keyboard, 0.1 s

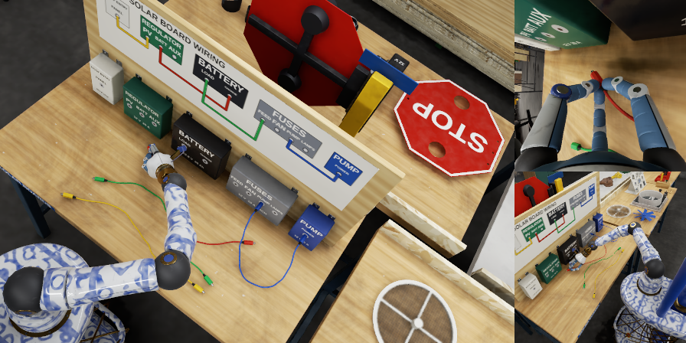R -50 1491 838, -32 61 73, 25 79 -55, 6, tips 0 -10 145, 11 5 146, -9 4 146. Base. Camera 1523, 18 86 47, 98 -21 0

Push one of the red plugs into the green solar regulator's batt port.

> d1 r1 s1 x6
